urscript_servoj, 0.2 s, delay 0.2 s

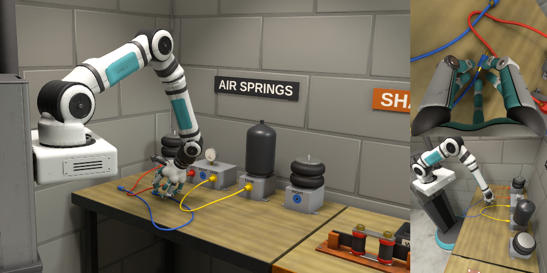R joints -23 58 98 58 44 -35, 477 334 30, -26 53 -81, 96 19 -19, 34, tips 0 -25 146, 23 -7 146, 14 20 146, -16 21 146, -25 -8 146. Torso joints 823. Base. Camera -171 -1192 591, 47 86 -20, 88 -47 3
servoj([-0.3946, 1.0041, 1.7136, 1.0127, 0.7643, -0.6168])
rq_move(200)
set_thumb([0.000, -0.025, 0.146])
set_index([0.023, -0.007, 0.146])
set_middle([0.014, 0.020, 0.146])
set_ring([-0.016, 0.021, 0.146])
set_little([-0.025, -0.008, 0.146])
set_torso([0.823])
set_base([0.000, 0.000, 0.0000])

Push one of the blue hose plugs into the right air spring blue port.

servoj([-0.3961, 1.0026, 1.7131, 1.0139, 0.7685, -0.6191])
rq_move(199)
set_thumb([0.000, -0.026, 0.146])
set_index([0.024, -0.008, 0.146])
set_middle([0.015, 0.021, 0.146])
set_ring([-0.015, 0.021, 0.146])
set_little([-0.024, -0.008, 0.146])
